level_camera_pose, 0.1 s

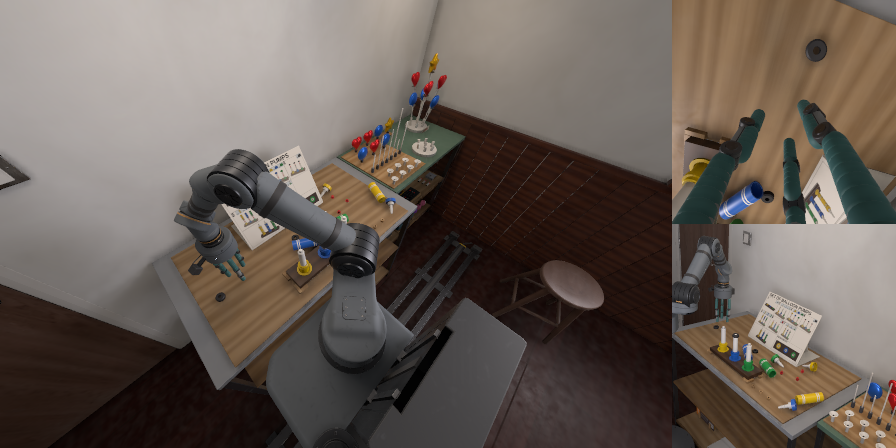R -352 729 373, 2 100 -1, -97 2 -26, 50. Base. Camera 846, 0 78 63, 100 0 0
R412682343502600499403502474050 B500500500

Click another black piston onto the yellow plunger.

R401687336501600500403501474050
